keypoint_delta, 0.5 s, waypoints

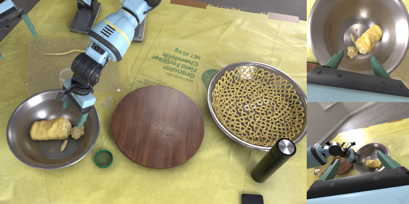R -342 795 687, 57 36 -74, -82 27 -50, 110. L -189 1011 579, -28 93 -23, -63 1 77, 80. Camera 1124, 7 84 53, 100 -8 0

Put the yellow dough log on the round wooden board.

L521543520500501498501501499
